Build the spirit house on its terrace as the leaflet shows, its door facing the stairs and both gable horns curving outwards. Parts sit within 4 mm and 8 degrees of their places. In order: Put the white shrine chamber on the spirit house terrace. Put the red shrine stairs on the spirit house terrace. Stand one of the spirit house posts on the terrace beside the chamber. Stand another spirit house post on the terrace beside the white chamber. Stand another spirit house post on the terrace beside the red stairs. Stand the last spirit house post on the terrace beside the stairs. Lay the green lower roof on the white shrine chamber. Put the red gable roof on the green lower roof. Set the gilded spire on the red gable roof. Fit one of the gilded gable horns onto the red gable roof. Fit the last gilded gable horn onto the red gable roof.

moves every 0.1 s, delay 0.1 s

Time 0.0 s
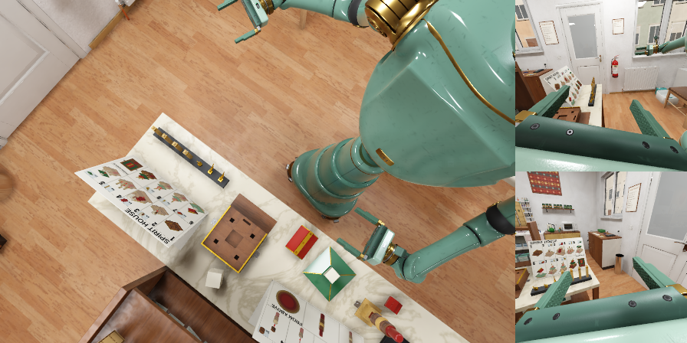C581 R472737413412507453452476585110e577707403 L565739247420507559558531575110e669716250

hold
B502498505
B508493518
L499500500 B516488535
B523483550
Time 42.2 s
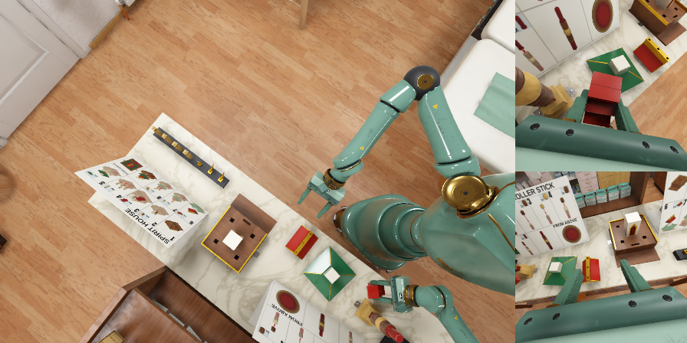C581 R541764258457567440419500559068e608697341 L601796186435576496494500600043e681751130

L501500500
hold
hold
B500498500
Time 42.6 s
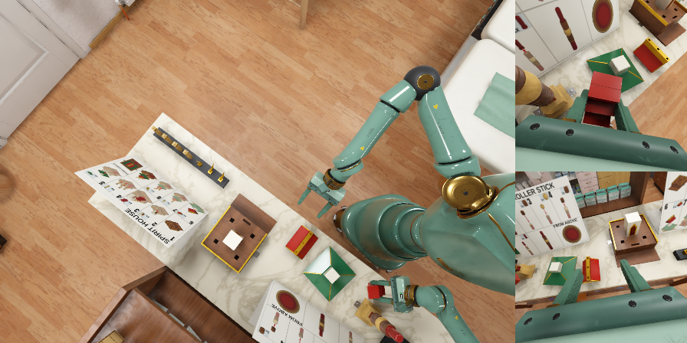C581 R541764258457567440419500559068e608697341 L601796186436576496494500600043e681751130

B500495501
B500491501
B501487502
B501483502
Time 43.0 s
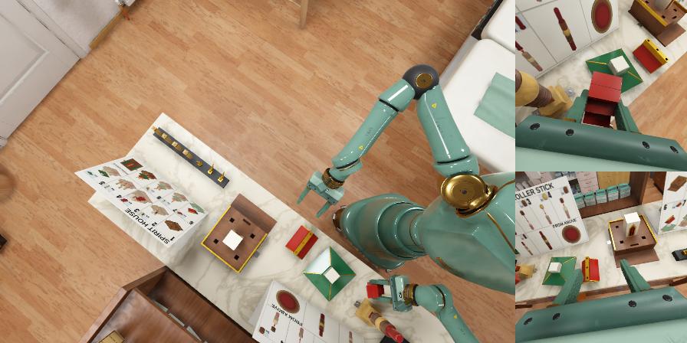C581 R539764260457567440419500558068e605697343 L600796188435576496494500600043e678751133

B501480502
B501476503
B501473504
B501470504
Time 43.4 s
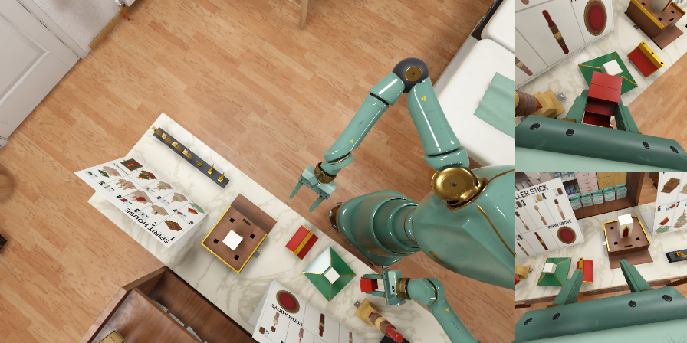C581 R532764265457567439418500558068e597697349 L593796193435576496493500600043e672751140

B501466504
B501463505
B502461505
B502458506
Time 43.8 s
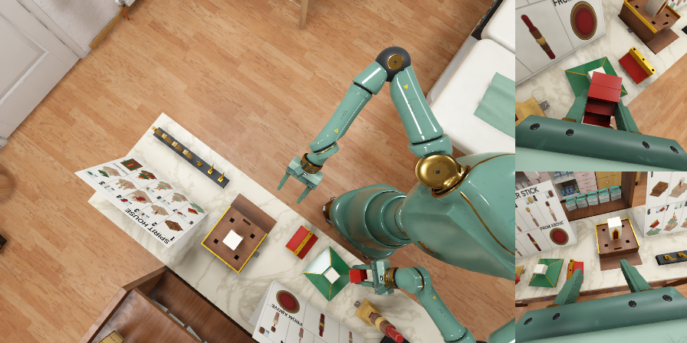C581 R521764273458567439418500557068e584697359 L583796203436576495492500600043e662751150

B502456506
B502453506
B502452506
B502451506
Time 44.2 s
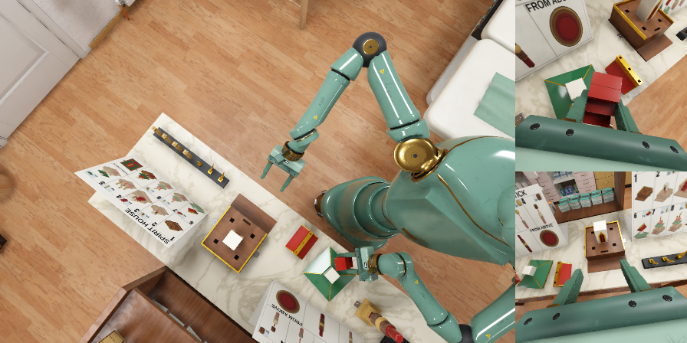C581 R506764283459567438417500555068e568697371 L569796214436576494490500599043e649751163

B502450507
B502448507
B502448507
B502448506
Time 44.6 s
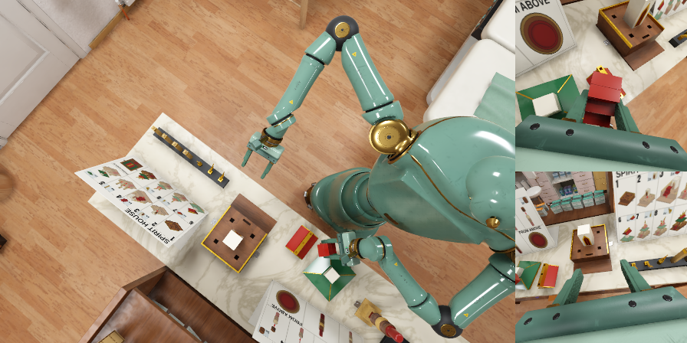C581 R489764295461567437415500553068e549697383 L554796227436576492488500599043e635751178

B502448506
B502448507
B502449507
B502450507
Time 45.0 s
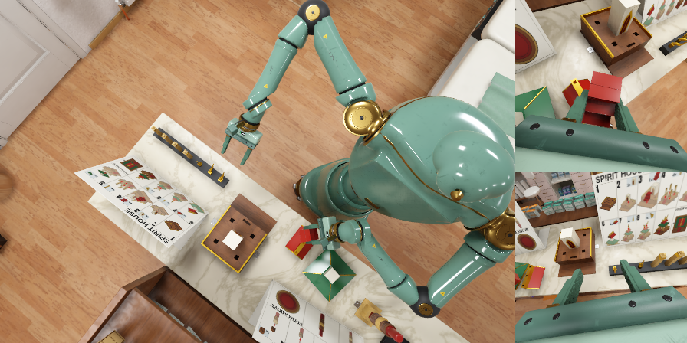C581 R469764307462567436414500551068e530697396 L536796241436576491486500599043e620751192

B502451506
B502452506
B502453506
B502456506
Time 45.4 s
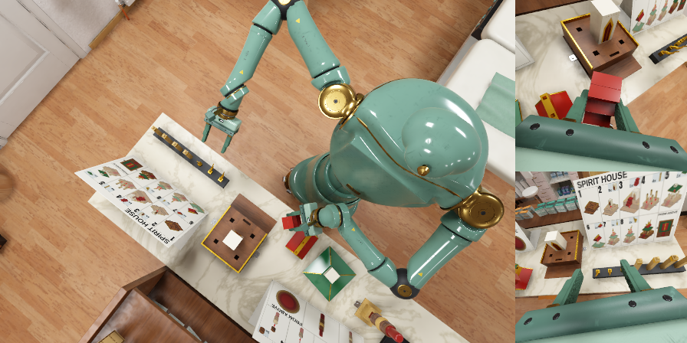C581 R455764316463567436413500550068e512697407 L523796251436576490484500599043e605751205

B502459506
B502461505
B501463504
B501466504
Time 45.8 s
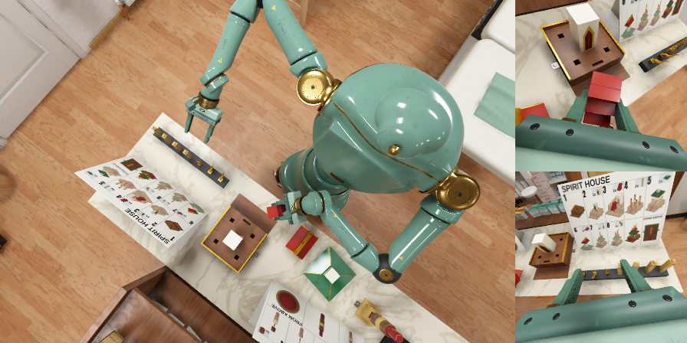C581 R441764324464567435413500549068e497697416 L510796260436576489482500598043e593751215

B501469504
B501473504
B501476503
B501480503
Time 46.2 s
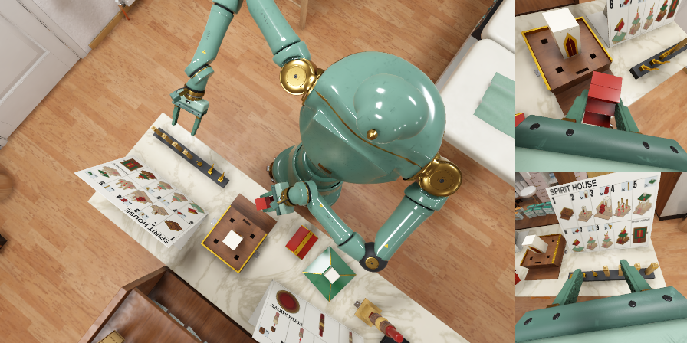C581 R430764331465567435412500548068e486697422 L500796267437576488481500598043e585751223

B501483502
B501487502
B500491501
B500495501
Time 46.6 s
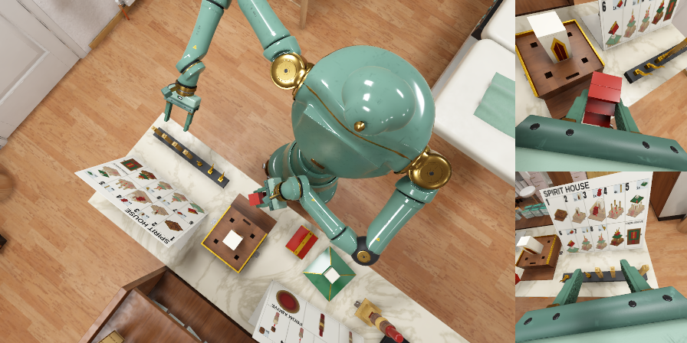C581 R425764334465567434412500547068e480697425 L495797270437576488481500598043e581751226

hold
hold
L499505495500497500500
L497510491500493500500
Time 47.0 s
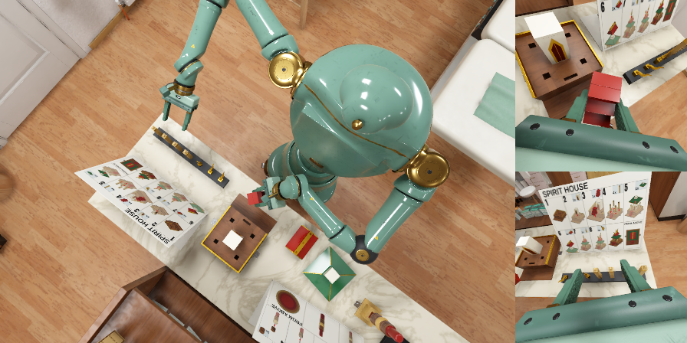C581 R424764334465567434412500547068e480697425 L494797271437576487480500598043e580752226

L496512489500488500500
L496511487500485500500
L496511486500483500500
L496512485500482500500
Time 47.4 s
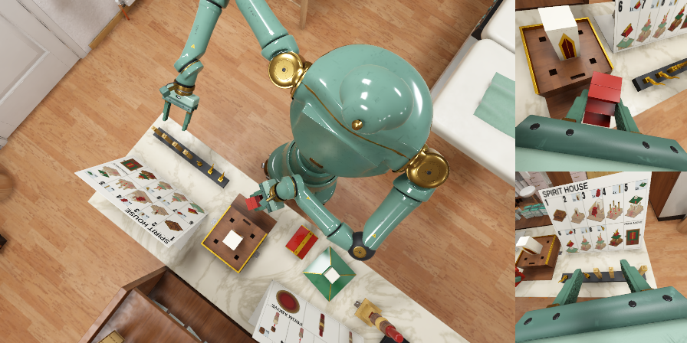C581 R424764334465567434412500547068e480697425 L492802265440577476462499593043e579756231

L496512486499482500500
L497512487499482500500
L498513488500482500500
L498514488500482500500
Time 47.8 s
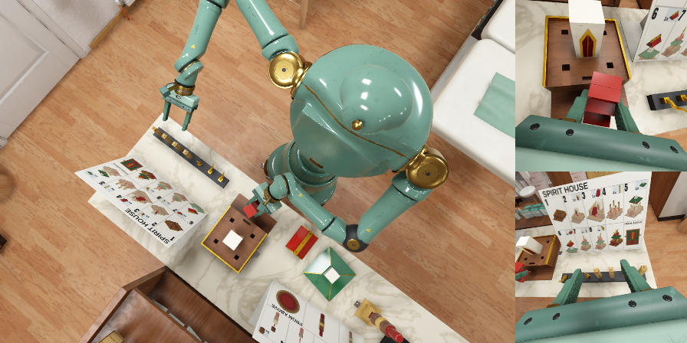C581 R424764334465567434412500547068e480697425 L490808259451577459436500577043e576761237

L498514490500483500500
L499514493500486500500
L500515496500491500500
L500514498499495500500
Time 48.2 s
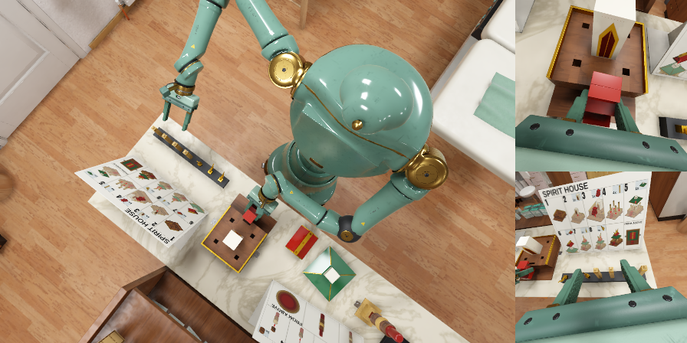C581 R424764334465567434412500547068e480697425 L490814255460577450422500563043e573765244

L500509499
hold
hold
hold
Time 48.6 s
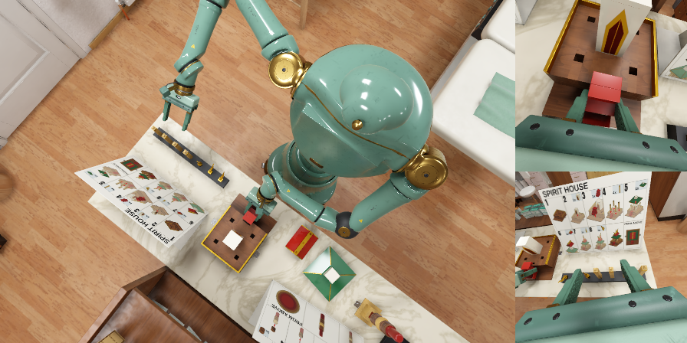C581 R424764334465567434412500547068e480697425 L490817255461576449421500561043e572766245

hold
L500500499
L499501497
L499502496500501501500
L499503496
L499503497
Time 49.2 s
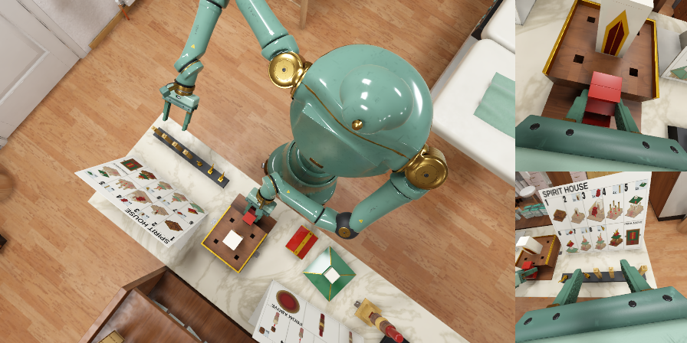C581 R424764334465567434412500547068e480697425 L489818253460576449421500562043e573765244

L499504498
L500504500
L501504501
L501504500
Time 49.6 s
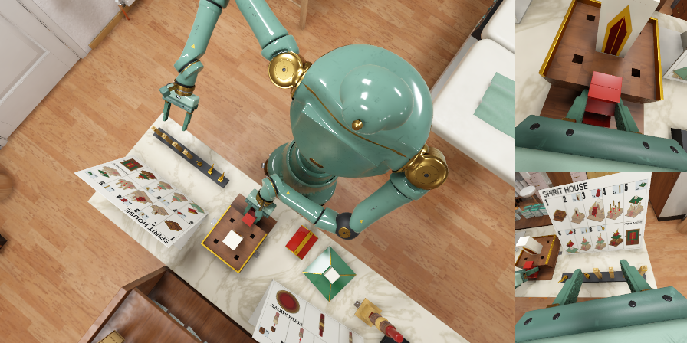C581 R424764334465567434412500547068e480697425 L489820253460576449421500562043e573765245

L500504500
L500505500501500500500
L500504501
L501503500
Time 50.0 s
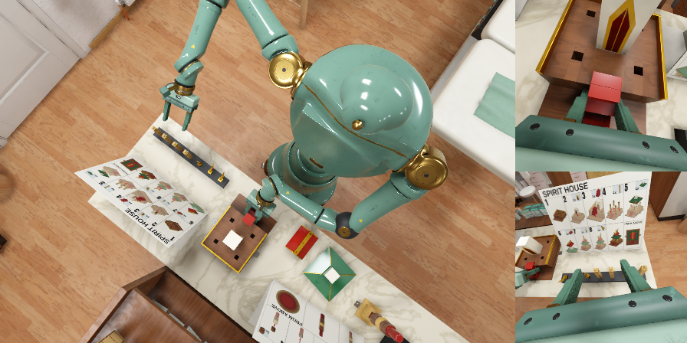C581 R424764334465567434412500547068e480697425 L489822253460577450421499562043e572766245

hold
hold
L500500500500500500500
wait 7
R497510498501501499468 L500500500500500500514
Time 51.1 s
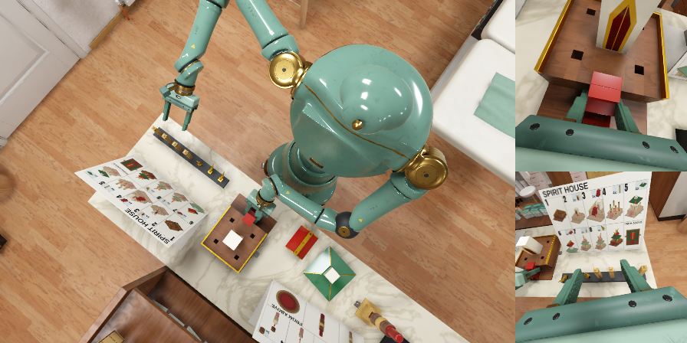C581 R424764334465567434412500547068e480697425 L489822253460576449421500562043e572766245

R494523497502503499500 L501499501
R490536495504505498500 L504493506
R487544495506508497500 L509485510
R487546494506509496500 L513479513
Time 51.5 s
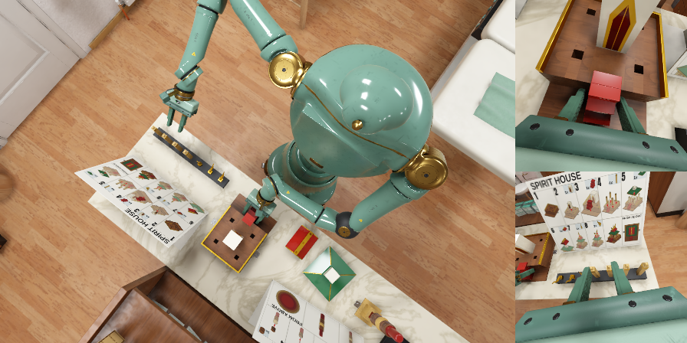C581 R421775332464571439414500552036e472704421 L490820255460576449421500562057e574767245

R488543494505509496500 L518475511500498500500
R491534494504506497500 L528473502499495501500
R494522495503503499500 L539473490497493501500
R498510497 L545475480496491502500
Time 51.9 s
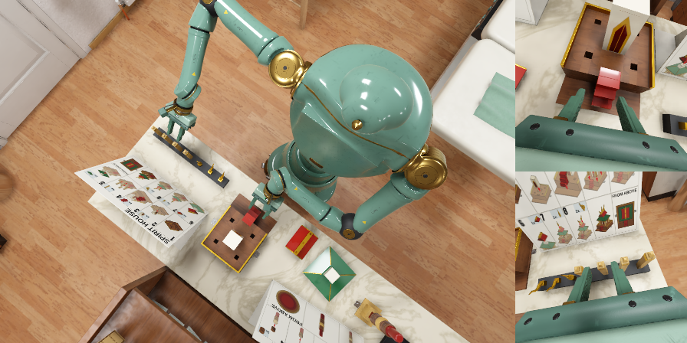C581 R416793330461576448420500561036e463712414 L502808256462575446418499557057e582770243

R500503499 L547478473496490502500
L546482469496490501500
L545484468496489501500
L545485467496489501500
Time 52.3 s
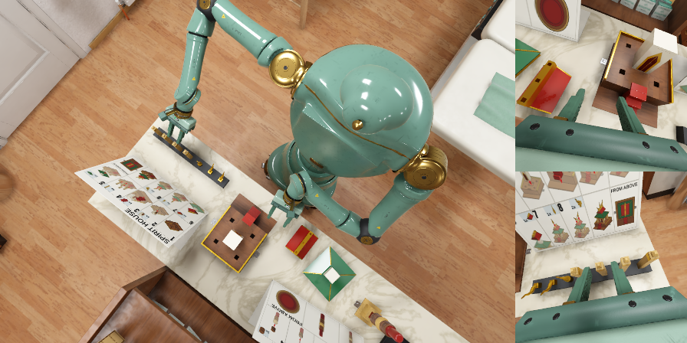C581 R416794329461577449421500561036e463713413 L519801245467572439412499547057e599774238

L546486466496489501500e539500491
L544486468496490500500
L539487472496492500500
L531490479497495500500
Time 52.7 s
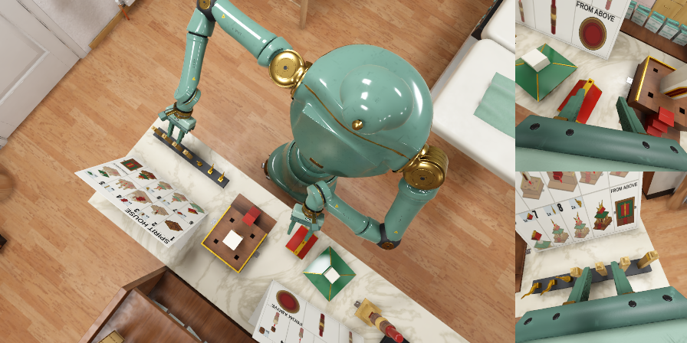C581 R416794329461577449421500561036e463713413 L539794230475568431406499533057e615773234

L522492486
L511496493
hold
hold
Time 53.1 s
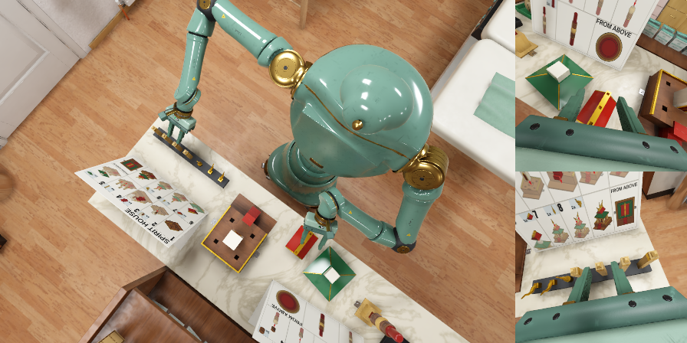C581 R416794329461577449421500561036e463713413 L545792227476567430405500531057e621771232

L500499500
hold
hold
R500509496
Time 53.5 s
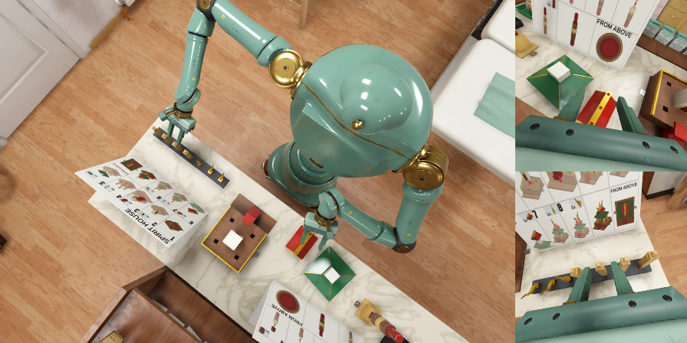C581 R416794329461577449421500561036e463713413 L545792227477567429405500531057e620772232

R499519491501500499500
R498523490
R497521491
R497517494
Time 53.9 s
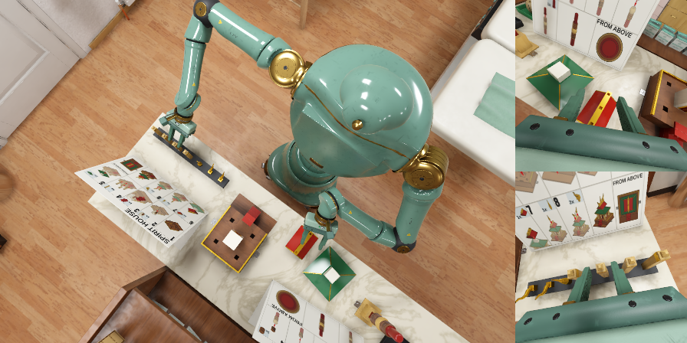C581 R415802326461577450421500561036e458717407 L545792227477567429405500531057e620772232

R498511497
hold
hold
hold
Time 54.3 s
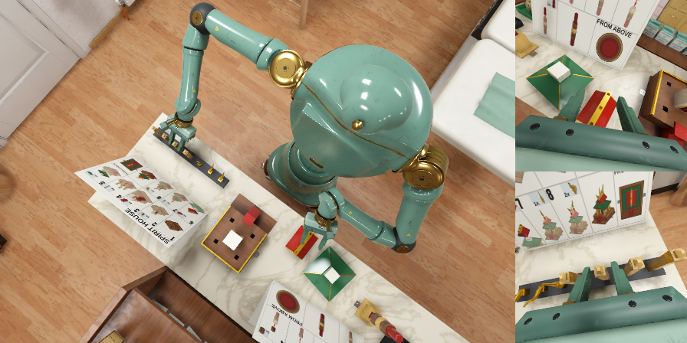C581 R414806325461577450421500561036e456718405 L545792227477567429405500531057e620772232

R500500500500500500464
R500500500
hold
hold
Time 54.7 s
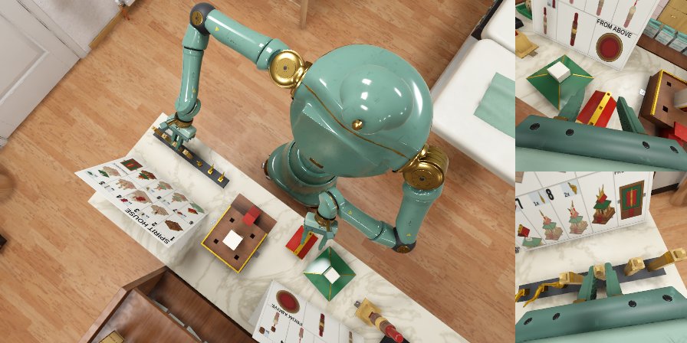C581 R414806325461577450421500561015e456718405 L545792227477567429405500531057e620772232

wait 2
R500493500
R500487500
R500484500
R501483499
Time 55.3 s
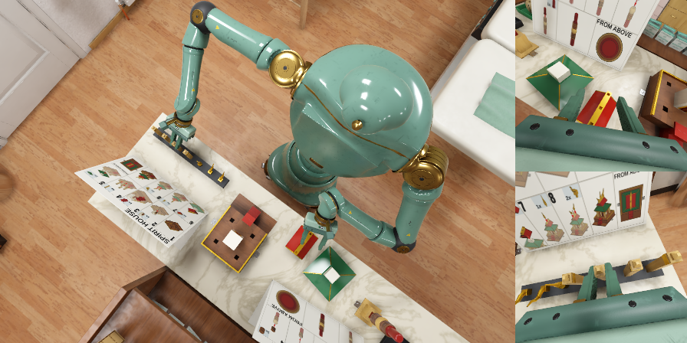C581 R414802325461577450421500561015e458717407 L545792227477567429405500531057e620772232

R504480491
R508477481
R513477469
R517479459
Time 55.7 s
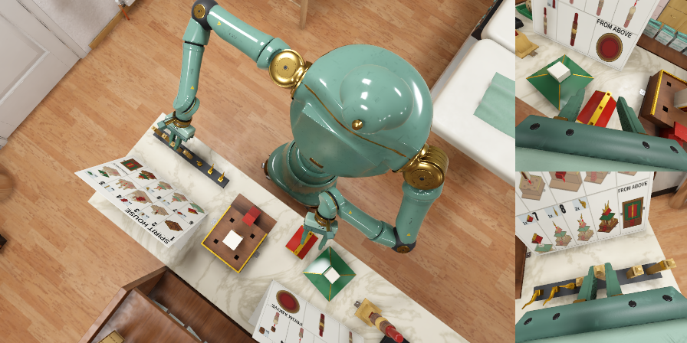C581 R417792317462577450421500561015e457716406 L545792227477567429405500531057e620772232

R520483454
R520485453
R521488452
R521490452e483510458
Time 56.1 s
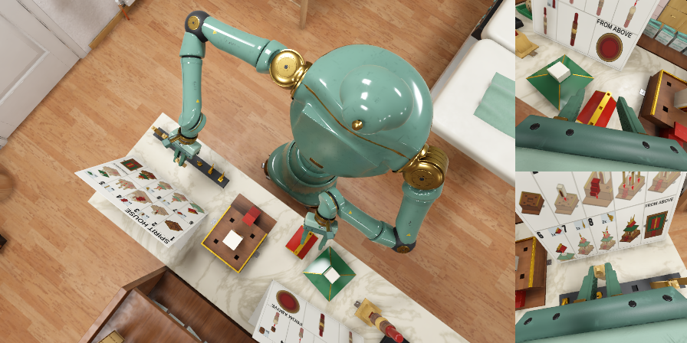C581 R424786299461577450421500561015e450721393 L545792227477567429405500531057e620772232

R521491452e484506455
R521492451 Le499499499
R520493452
R521494451
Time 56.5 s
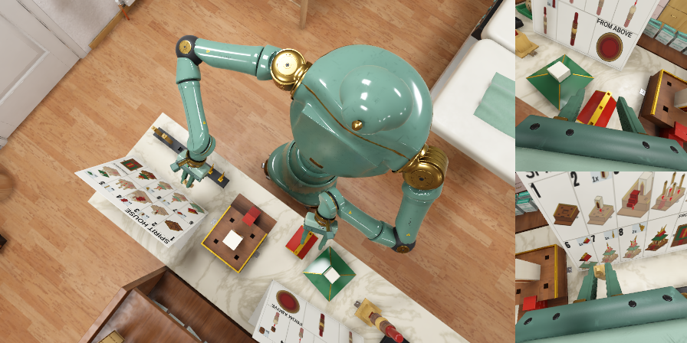C581 R433783278461577450421500561015e443723373 L545792227477567429405500531057e620771232

R522496452499500501500
R522497452
R521498451
R521499451
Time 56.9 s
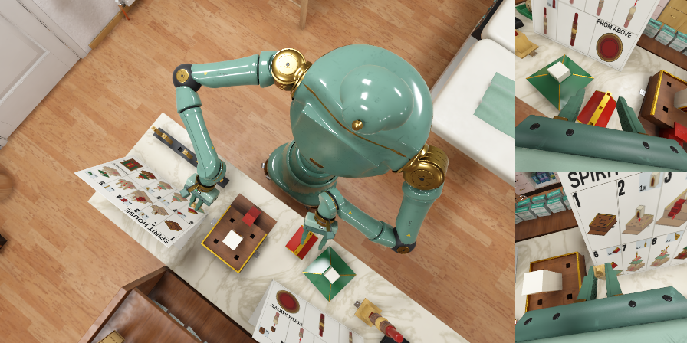C581 R443782254461577450421500561015e443726351 L545792227477567429405500531057e620771232

R521502452
R521505453
R519510458e517503456
R516514465e517498462
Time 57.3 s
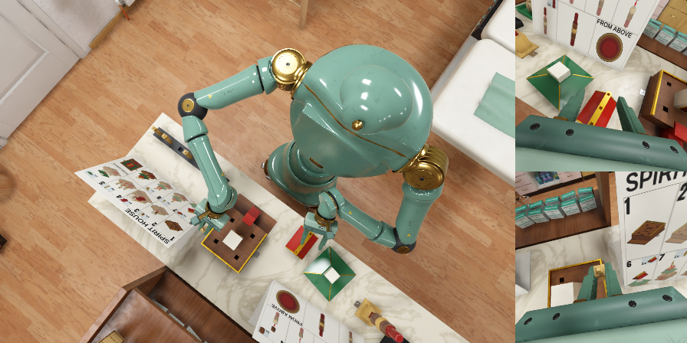C581 R451785234461577450421500561015e450729330 L545792226477567429405500531057e620771232

R510515478e512497475
R504515491e507499486
R500510499e502499496
hold
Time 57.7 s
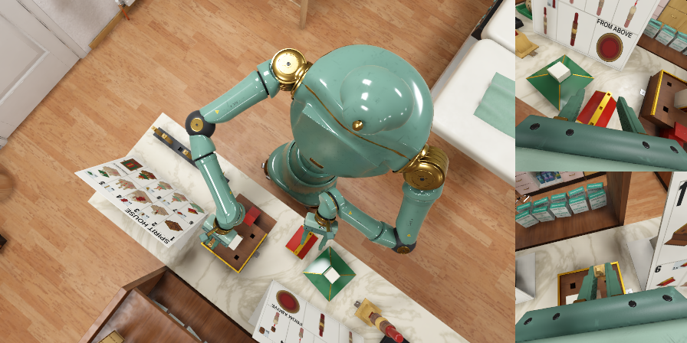C581 R454790228460577449421500561015e453728322 L545792226477567429405500531057e620771232

hold
L501500500
hold
hold
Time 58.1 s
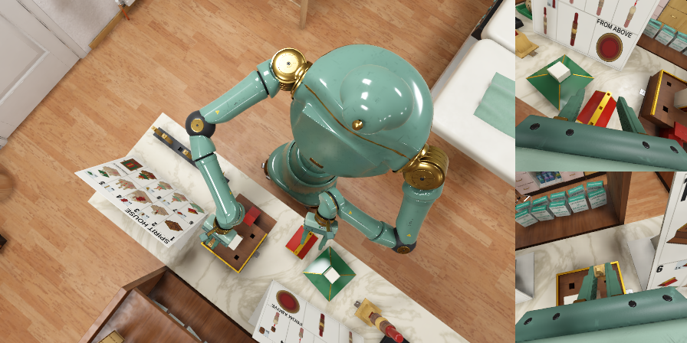C581 R454790228461577449421500561015e453728322 L545792226477567429405500531057e620771232

hold
hold
hold
R500500501
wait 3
R501500501
R502501501
R502503501
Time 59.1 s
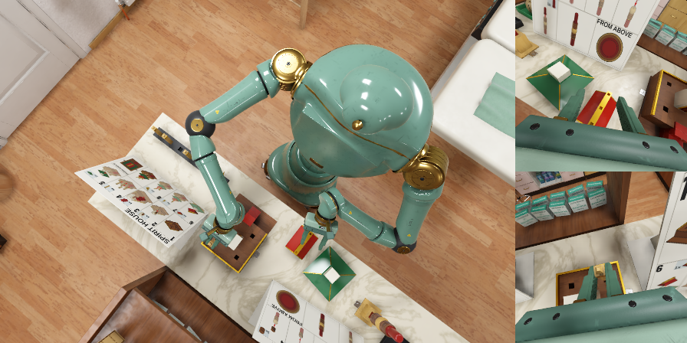C581 R454791228461577449421500561015e453728323 L545792226477567429405500531057e620771232

R502503501
R502503501
R502504501
R501504501
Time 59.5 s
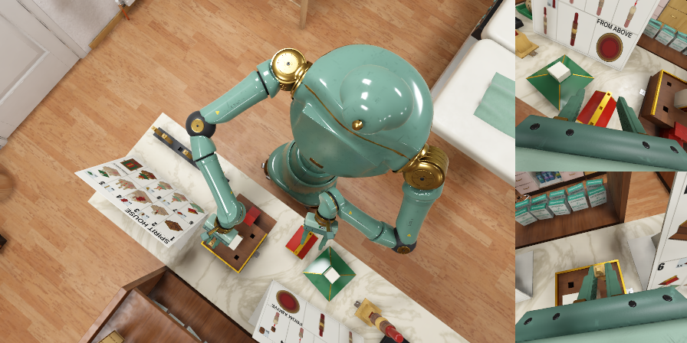C581 R455793229461577449421500561015e453729322 L545792226477567429405500531057e620771232

R501504501
R501504501
R500505501
R500505500
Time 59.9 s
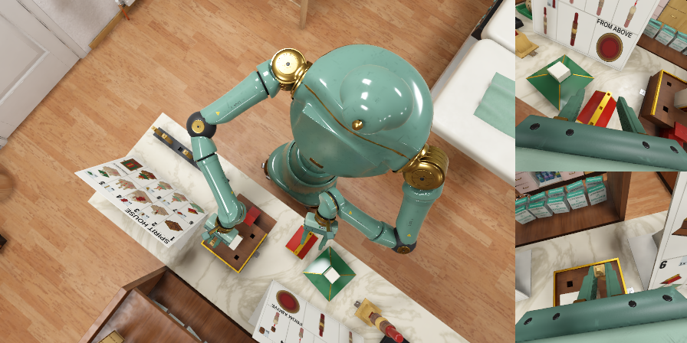C581 R455795229461576449421500561015e454730322 L545792226477567429405500531057e620771232

R500505500501500499500
R500504501
R501505501
R501505501
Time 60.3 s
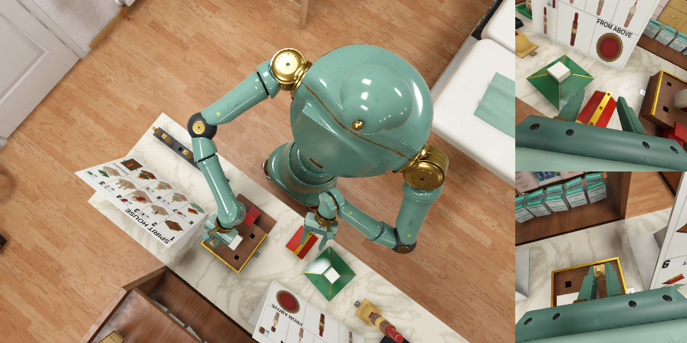C581 R455797229461577449421500561015e454732322 L545792226477567429405500531057e620771232

R501505501
R501504501
R501505501
R500505501
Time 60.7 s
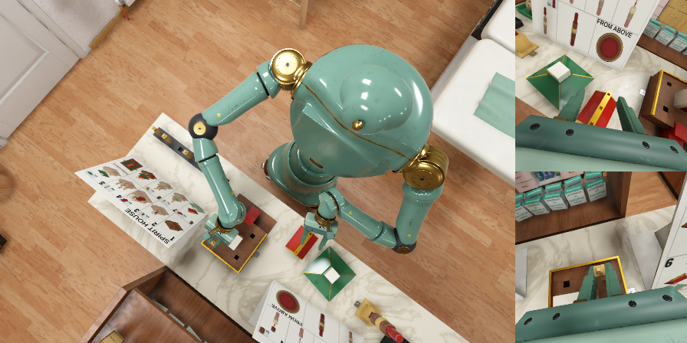C581 R455799229461577449421500561015e455733322 L545792226477567429405500531057e620771232

R500505501
R501503501
hold
hold
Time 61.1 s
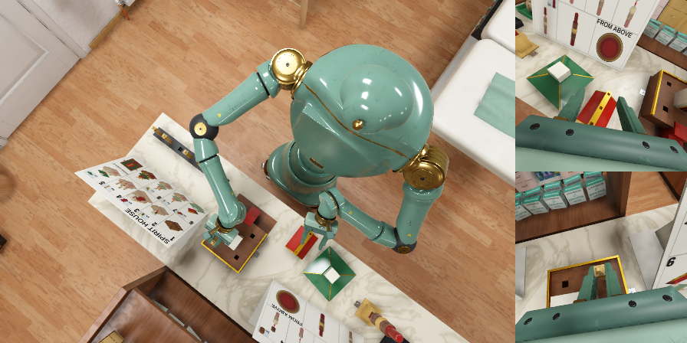C581 R455800229461577449421500561015e455734322 L545792227477567429405500531057e620771232

R500500500500500500500
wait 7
R500500500500500500515
hold
hold
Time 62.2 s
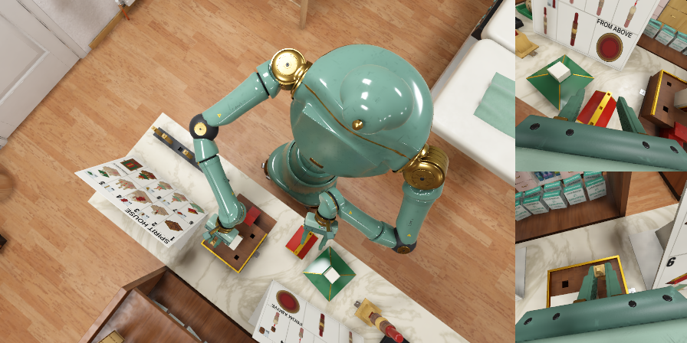C581 R455800229461577449421500561030e455734322 L545792227477567429405500531057e620771232

hold
hold
R501493502
R503485503
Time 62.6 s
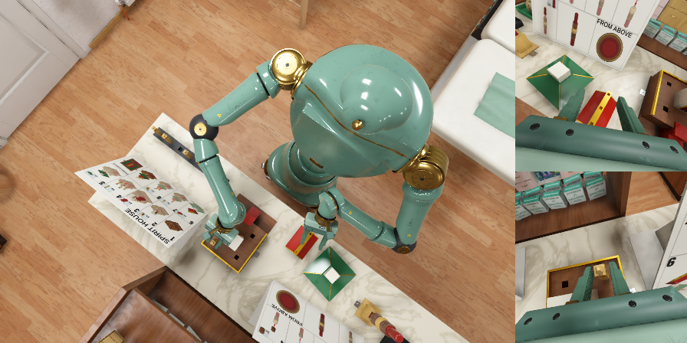C581 R455799229461577449421500561030e454733322 L545792226477567429405500531057e620771232

R503477505
R503471507
R499471519501500499500
R493474535
